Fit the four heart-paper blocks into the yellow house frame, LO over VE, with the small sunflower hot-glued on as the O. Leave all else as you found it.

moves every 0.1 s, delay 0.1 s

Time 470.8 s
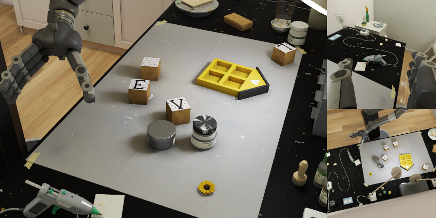C537 R439638442497547412400496502152t500408676i530590678m500590678r470590678e460580597

hold
B505500494
B519500479
R501501499 B534499462
B543498451
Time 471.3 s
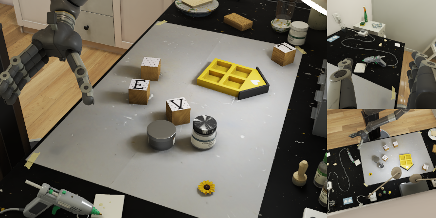C537 R440638439493547412400497506152t500408676i530590678m500590678r470590678e465580594

B543498451
B534499462
B519499480
hold
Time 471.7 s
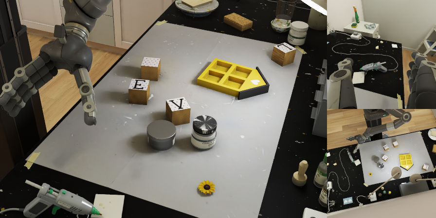C537 R443638427481547414402496519152t500408676i530590678m500590678r470590678e489581577

hold
R500499501
hold
hold
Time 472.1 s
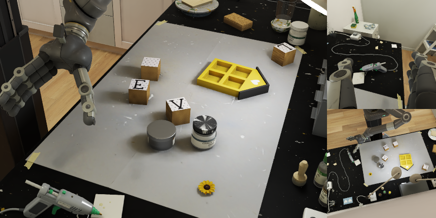C537 R443638427481547414402496519152t500408676i530590678m500590678r470590678e490580576

hold
R499500500
hold
hold
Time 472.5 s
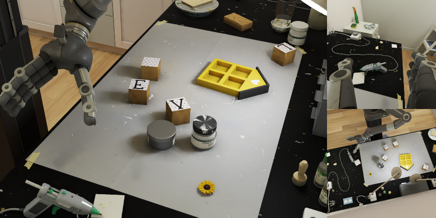C537 R443638427481547414402496519152t500408676i530590678m500590678r470590678e490580576

hold
Ri500503499r500503499
Ri500513494r500513494
Ri500520490r500520490
Ri500527483r500527483
Ri500521485r500521485
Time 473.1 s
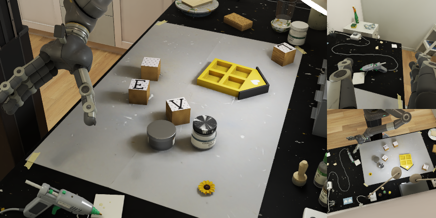C537 R443638427481547414402496519152t500408676i530602673m500590678r470602673e490580576

Ri500513490r500513490
Ri500507494r500507494
hold
Rt500501500i500501499m500499500r500501499
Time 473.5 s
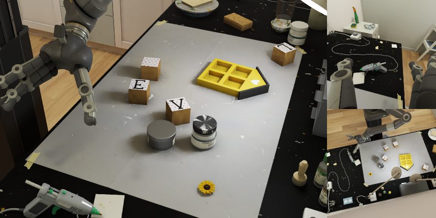C537 R443638427481547414402496519152t500407676i530624658m500590678r470624658e490580576

R500501498501499500500t500509500m500491500
R501502496502498500500t500512500m500488500
R503505492503496499500t500511499m500489499
R504508487505493498500t500509499m500490499
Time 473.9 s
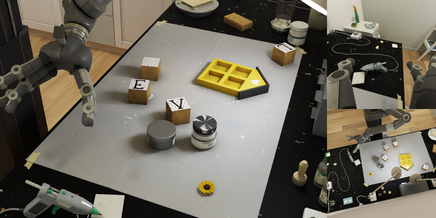C537 R444638426483548414402496518143t500415677i530625657m500581679r470625657e491581574

R504512482508491498500t500507500m500489500
R505514479510489498500t500507500m500488500
R506515480510488499500t500507500m500488500
R505515482510487499500t500507500m500488500
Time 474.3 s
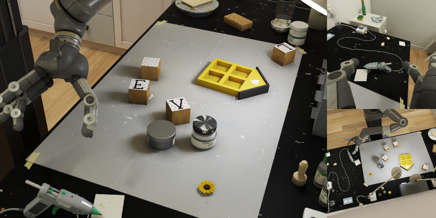C537 R446644419495558418400497504119t500425676i530625657m500567678r470625657e495589562

R504515485511487499500t500508500m500488500
R503515486511487500500t500508499m500488500
R502516488511487501500t500509499m500490500
R501516492511487501500t500509500m500495500
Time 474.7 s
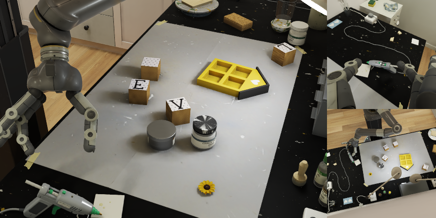C537 R449651412510570429401498485096t500434676i530625657m500552678r470625657e498592542

R501513494510488501500t500510500m500496500
R500511496508490501500t500510500m500498500
R500508498506493500500t500510500
R500506500504495500500t500502500m500494499
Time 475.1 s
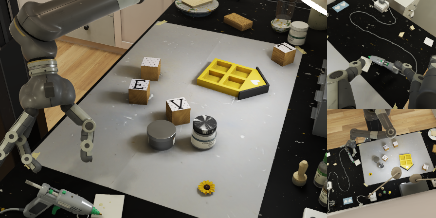C537 R449657409519580443406499467079t500444676i530625657m500546678r470625657e499592524

R500503500t500510499i500495504m500479496r500495504
Rt500503500i500499500m500496500r500499500
Rt500503500i500501499m500507501r500501499
Rm500512502
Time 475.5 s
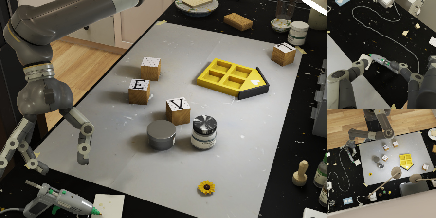C537 R449659409522582447407500463058t500452676i530622659m500534676r470622659e498592521

hold
hold
hold
R497502497
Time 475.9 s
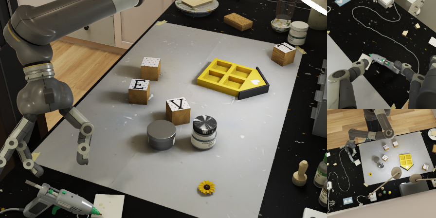C537 R449659409522582446407500463070t500452676i530625657m500545678r470625657e498592521

R493505493
R488508489
R486510486
R485510486
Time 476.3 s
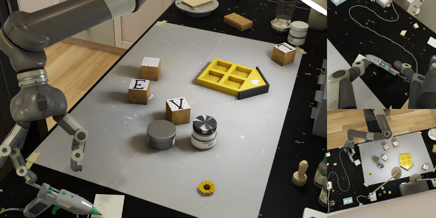C537 R446662405522582447407500463070t500452676i530625657m500545678r470625657e497593516

R485510486
R487511490
R491511494
R495511497
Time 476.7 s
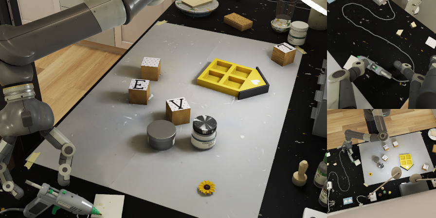C537 R440667400522582447407500463070t500452676i530625657m500545678r470625657e494597507

R497510499
R499508500
R501506501
R503505501
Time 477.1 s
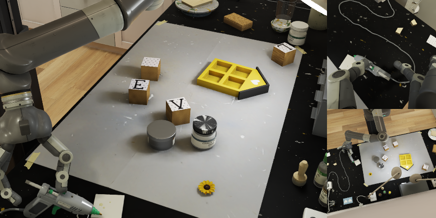C537 R439671399522582446407500463070t500452676i530625657m500545678r470625657e493600506

R503504500
R502504500
R501503500
hold
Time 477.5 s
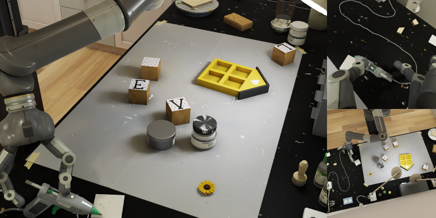C537 R440672399522581446407501463070t500452676i530625657m500545678r470625657e493600507

hold
hold
R501497500
R502491500
R505482501501500500500
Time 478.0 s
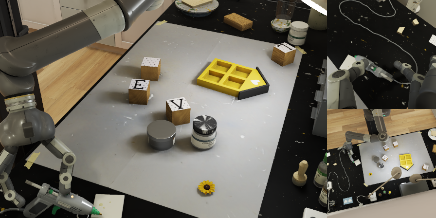C537 R440672399522582447407501463070t500452676i530625657m500545678r470625657e493600507

R508475503502502498500
R512470508503505495500
R517469514506508491500
R521474522509513487500
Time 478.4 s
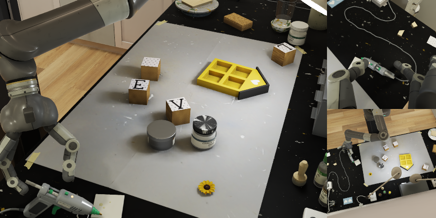C537 R444661401523582448406505467070t500452676i530625657m500545678r470625657e496591508

R524482527512516485500
R525488530513517484500
R525494531514518483500
R524497530515518484500
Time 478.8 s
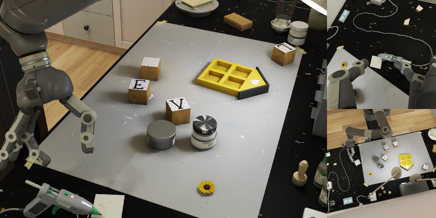C537 R454652413530584455405530492070t500452676i530625657m500545678r470625657e501569511

R523499530516518485500
R522500530517519486500
R521500530517519488500
R520500530517518489500
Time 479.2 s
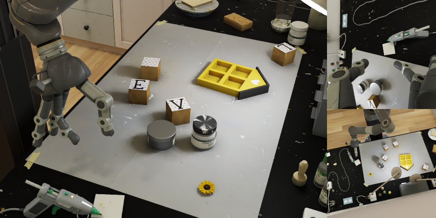C537 R464652427538586466417548528070t500452676i530625657m500545678r470625657e501550513

R519501530518518490500e494469503
R518502529518519491500
R517503529518519492500
R515502529518519493500
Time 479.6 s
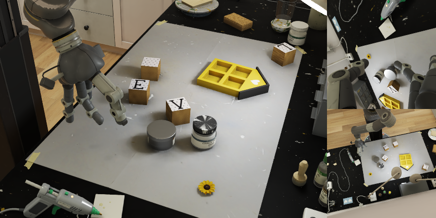C537 R473652441543587477439547563070t500452676i530625657m500545678r470625657e498535516

R514502529519519494500
R514503529519519495500
R513504528519520496500
R512504528519520497500e490482498
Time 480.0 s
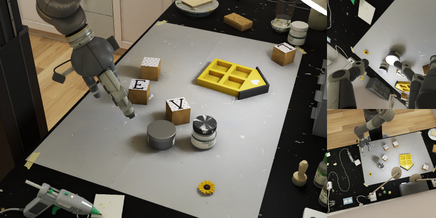C537 R479654454546588488467530589070t500452676i530625657m500545678r470625657e494523515

R511503528519519498500e491484498
R510503528519519500500
R509503528519519501500
R508503528519520501500
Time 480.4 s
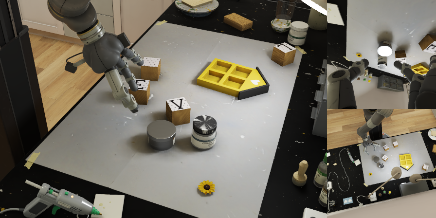C537 R484655467547589499498502600070t500452676i530625657m500545678r470625657e489515514

R507503527519520502500
R505504527519519504500e492490495
R505504527519519505500e494493495
R505504526519520506500e494493494
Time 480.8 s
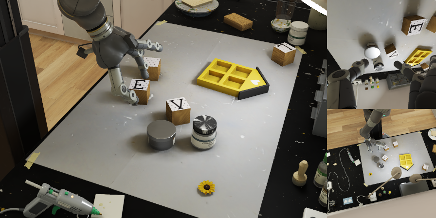C537 R487657480544589511529475592070t500452676i530625657m500545678r470625657e485509511

R503504526519520507500
R502505527518519508500
R501506526517519510500
R500506526517520511500
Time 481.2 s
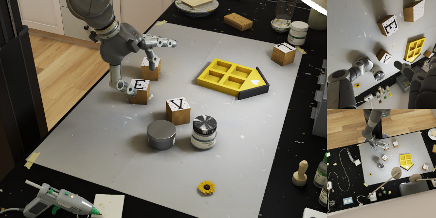C537 R488659493540589522558456568070t500452676i530625657m500545678r470625657e483506509

R499507525517520512500
R498508525516519513500e501504494
R497508525516519513500e503506495
R496510526515520514500
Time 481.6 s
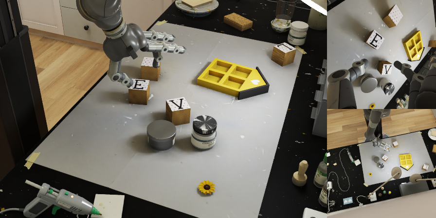C537 R488662504532589534583457535070t500452676i530625657m500545678r470625657e482507506

R495512525514519515500
R495513522512517515500
R496512518510514513500
R497509513507510509500
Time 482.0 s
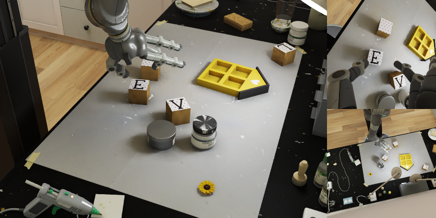C537 R485667515523587544597474501070t500452676i530625657m500545678r470625657e484511503

R498506508505506506500
R499503503
hold
hold
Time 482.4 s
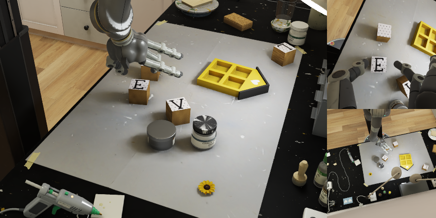C537 R484670519519586548598485489070t500452676i530625657m500545678r470625657e486515501

R499499500500500500500
hold
R500500500
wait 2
R500504499m500499500
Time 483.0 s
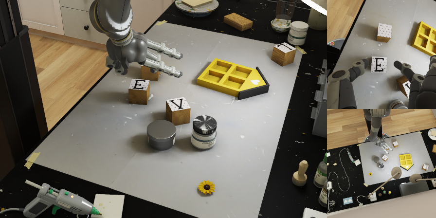C537 R484670520519586548598485489070t500452676i530625657m500545678r470625657e485514501

R500510498t500503500i500498502m500495500r500498502
R500517498t500502500i500501500m500498500r500500501
R500522498t500504500i500499501m500496500r500499501e510524495
R500523498t500501500i500500499m500501500r500500499e510525495
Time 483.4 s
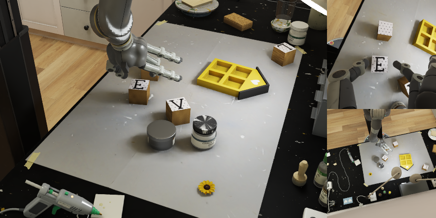C537 R484675519519586548598485489066t500454676i530624657m500543678r470624657e487519499

R500521499r500501499e508522495
R499516500i500504496r500504496e506516496
R499510499i500503497r500503497e503510497
R500504499i500503497r500504496e501505499
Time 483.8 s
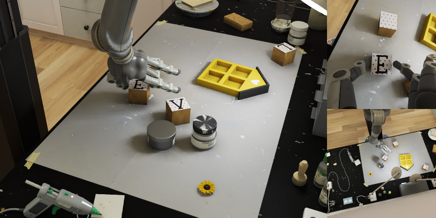C537 R484684519519585548598485489065t500455676i530620661m500543678r470622660e491529497

R500501500r500503497
Ri500503497
Rt500504500i500506495m500496500
Rt500505500m500495500
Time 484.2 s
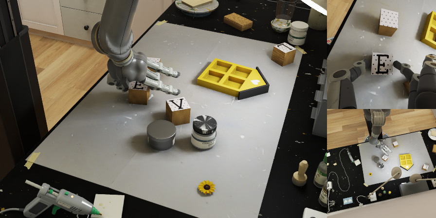C537 R484685518519586548598485489065t500455676i530619662m500543678r470621660e491530497

Rt500505500m500495500
Rt500505500m500495500
Rt500505500m500495500
Rt500501500m500499500
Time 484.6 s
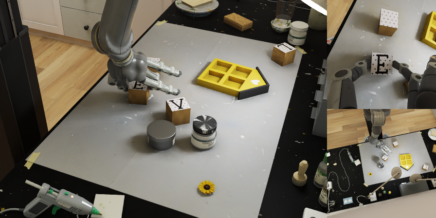C537 R484685518519586548598485489055t500460676i530625657m500538678r470621661e491530497

Rt500503499i500499501m500494498r500503498
Rt500506499i500495504m500489498r500499501
Rt500508498i500491508m500487497r500494505
Rm500489498r500492506
Rt500509499i500492506m500488498r500491507
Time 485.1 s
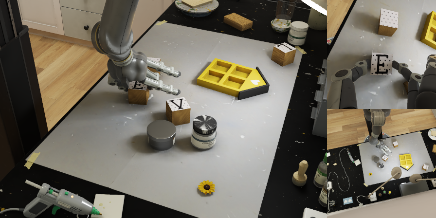C537 R484685518519586548598485489053t500460676i530620661m500537678r470620661e491530497

Ri500492506r500493505
Ri500492505r500493505
R500499500i500493505r500496503
R500495500t500508498i500495503r500497502
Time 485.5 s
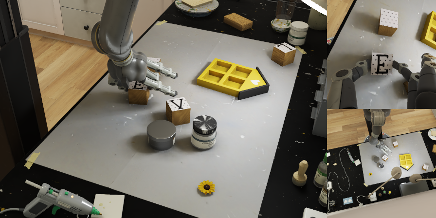C537 R484685518519586548598485489053t500461676i530610669m500537678r470610669e491530497

R500490500i500496502r500499500
R501482500i500499500
R502475501500501500500i500497501r500498501
R506473502500504500500i500495502r500494503
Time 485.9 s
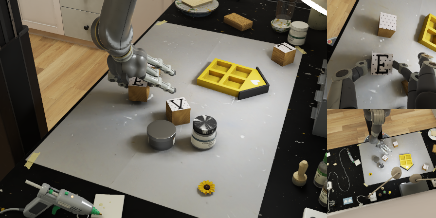C537 R484680518519586548598485489053t500461676i530604672m500537678r470607671e490525498

R511475504501507500500i500494503
R519482506501511499500i500494503r500495503e492481507
R524488507501514499500i500495502r500495502
R526493509501516499500
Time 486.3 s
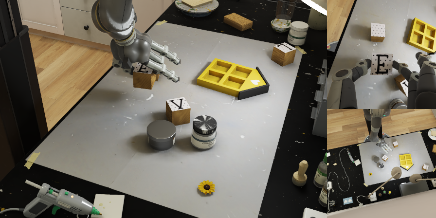C537 R490670520525585546596484478053t500461676i530598675m500537678r470601674e485514501

R527495509500518499500
R526496509500518499500r500497501
R526496509500518499500
R525496510500518499500e502497514
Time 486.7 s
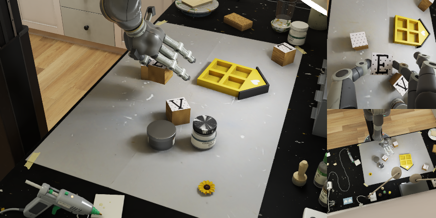C537 R502668524537585538587484453053t500461676i530595676m500537678r470596675e484510504

R524497510500517498500e505498519
R523498510500517498500e506500521
R523498510500518499500
R522498509500518499500
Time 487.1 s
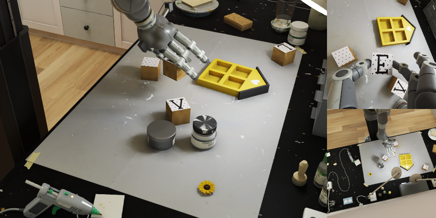C537 R513666528547584527571483432053t500461676i530595676m500537678r470595676e485509511

R521498510499518498500
R520498510499518498500
R519499510499517499500
R518499509499517499500
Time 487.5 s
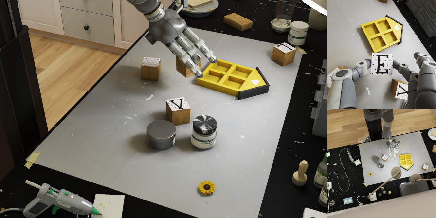C537 R522666532554583513549481415053t500461676i530595676m500537678r470595676e487509522

R518499509499518499500
R517500510499518499500
R516500510499518499500
R515500509499518499500
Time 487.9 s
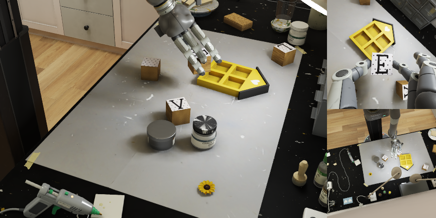C537 R531665536556583497524480405053t500461676i530595676m500537678r470595676e488509536

R514500509499518499500e496505543
R513501510499518499500
R513501510498518499500
R512502509498518499500
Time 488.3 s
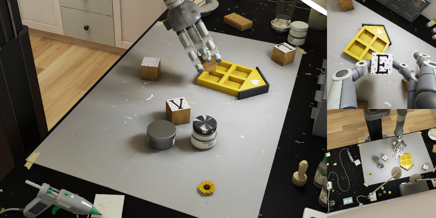C537 R537666540554582481496480402053t500461676i530595676m500537678r470595676e486511553

R511502509499517500500
R510503509499516500500
R509503508499515499500
R507506507499513499500
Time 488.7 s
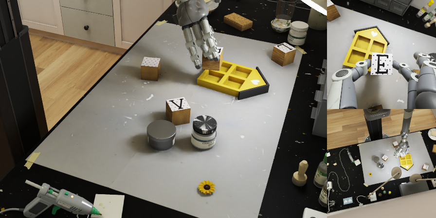C537 R542667544547582467471479407053t500461676i530595676m500537678r470595676e481516572

R506511506499511500500
R504514504499508500500
R501516502499505500500
R500513500
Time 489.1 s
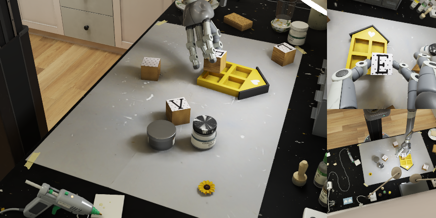C537 R544672547541581458455478413053t500461676i530595676m500537678r470595676e481523579

R500508500
R500504500
hold
hold
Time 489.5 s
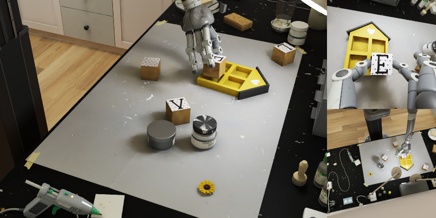C537 R544676547540581457454477414053t500461676i530595676m500537678r470595676e482527580

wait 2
R500502499
R500504499501500500500
R500505499
R500504500
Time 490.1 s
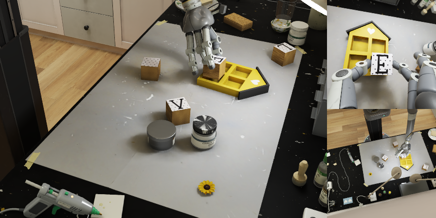C537 R544677547540581457454478414053t500461676i530595676m500537678r470595676e483528580

R500503501
R500502502
R499501503
R499500504
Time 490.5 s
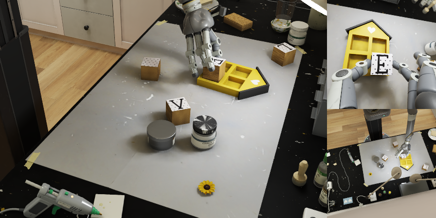C537 R544679547540581458454478414053t500461676i530595676m500537678r470595676e483530581

R499500501502500500500
R500501498505500501500
R501502496507500502500
R501503496506500502500
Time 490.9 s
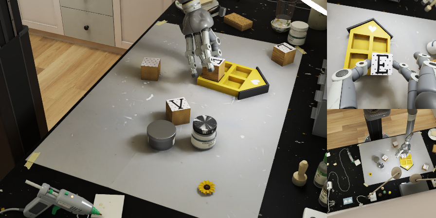C537 R544679548540583460454481413053t500461676i530595676m500537678r470595676e483529580

R501505497504500501500
R500506498
R500507498
R500507499t500506499m500490498
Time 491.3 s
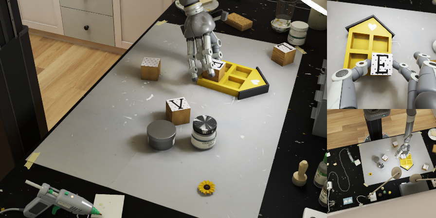C537 R544681547538586466454485412053t500461676i530595676m500537678r470595676e485529577

Rt500502500m500497500
Rt500499500m500501500
Rt500498500m500502500
Rt500497500m500503500
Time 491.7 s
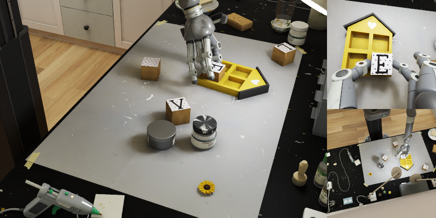C537 R544683547538586466454485412055t500460676i530595676m500538678r470595676e486531577

hold
hold
Ri500513493r500514493
Rt500499500i500520489r500520489
Ri500520488r500520488
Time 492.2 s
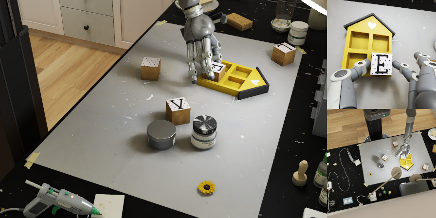C537 R544683547538586466454485412060t500458676i530598675m500541678r470598675e486531577

Ri500516489r500516489
Ri500511492r500511492
Ri500507494r500507494
hold
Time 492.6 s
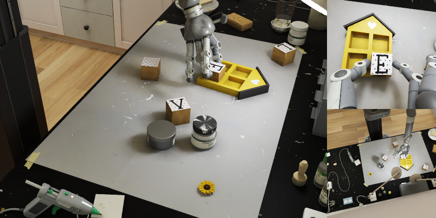C537 R544683547538586466454485412060t500457676i530621660m500541678r470621660e486531577

R500497500i500502498r500503497
R500492500t500496500i500505496m500504500
R500485500t500495500m500505500
R499480499i500502498
